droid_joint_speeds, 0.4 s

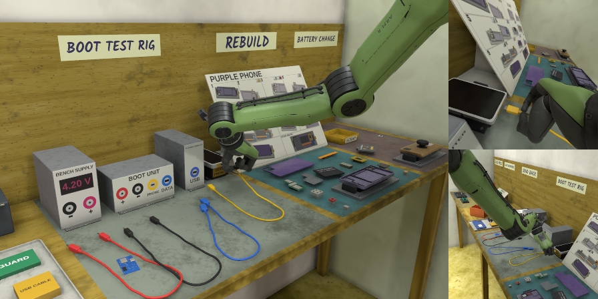R joints 9 36 67 -99 151, 353 -566 38, 18 -33 -93, -92 -39 -4, 0, tips 18 37 107, 20 52 108, 6 44 67, -10 42 59. Torso joints 810. Base. Camera 571 377 426, -19 -93 -32, -98 20 0

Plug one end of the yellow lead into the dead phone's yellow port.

[0.04, 0.01, -0.07, 0.04, -0.02, 1.00, 0.000, 0.000, 0.000, 0.000, 0.000, 0.000, 0.000, 0.000, 0.000, 0.000, 0.000, 0.000, 0.000, 0.000, 0.000, 0.000]
